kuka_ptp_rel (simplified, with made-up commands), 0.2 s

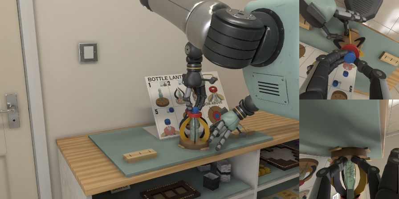R joints 75 54 -116 120 -5 -18 -21, 480 -52 49, 40 67 -63, -87 50 -2, 7, tips 0 -12 145, 23 101 131, 0 12 147, -23 101 131. L joints 115 6 -118 94 -63 23 106, 518 -2 176, 1 0 -100, -33 95 0, 20, tips 0 20 144, 23 -12 146, 0 -17 146, -23 -94 137. Torso joints 787. Base. Camera -399 685 458, 86 -46 -22, -47 -88 -1

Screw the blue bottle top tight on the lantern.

R: PTP_REL {A1 0.26, A2 0.12, A3 0.08, A4 0.26, A5 -0.28, A6 -0.07, A7 0.23}
R: GRIP(29.0)
R: SET_middle({middle_x 0.0, middle_y -0.9, middle_z 0.6})
L: PTP_REL {A1 2.80, A2 -1.73, A3 -3.59, A4 0.36, A5 4.40, A6 2.53, A7 -22.87}
L: GRIP(4.8)
L: SET_ring({ring_x 0.0, ring_y 0.9, ring_z 0.4})
SET_torso({t1 -2.2})
